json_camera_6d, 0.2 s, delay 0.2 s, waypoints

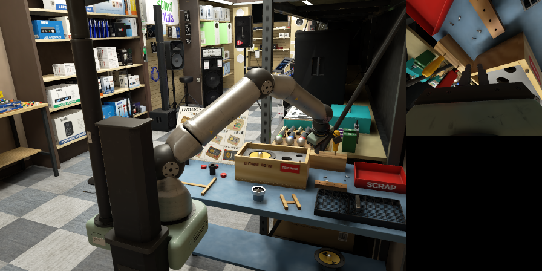R 507 61 1348, 22 65 73, -79 56 -26, 15. Base. Camera 655, -4 -95 -31
{"arm": {"position": [0.507, 0.061, 1.348], "rotation": [0.572, 0.524, -0.631, -0.791, 0.556, -0.255], "gripper": 0.015}, "base": [0.000, 0.000, 0.000]}

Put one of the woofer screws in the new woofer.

{"arm": {"position": [0.568, 0.080, 1.323], "rotation": [0.095, 0.827, -0.554, -0.962, 0.219, 0.161], "gripper": 0.015}, "base": [0.000, 0.001, 0.000]}
